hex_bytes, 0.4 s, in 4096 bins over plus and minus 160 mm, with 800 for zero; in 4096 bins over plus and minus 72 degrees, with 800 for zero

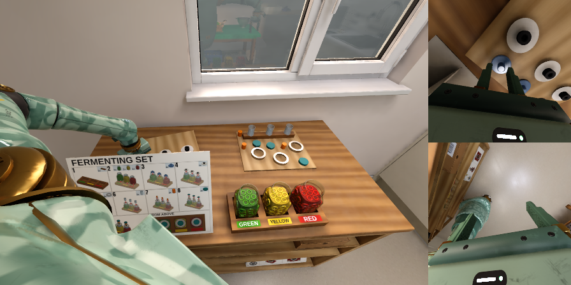R 546 409 -86, 0 100 0, 81 0 -59, 110. L -316 593 447, 0 100 -1, 65 1 76, 32. Base. Head 36 45. Camera 644, 0 71 71, 100 0 0

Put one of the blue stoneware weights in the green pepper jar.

8008008008008008000007FF81882A7F77F5801B5D800800800800800
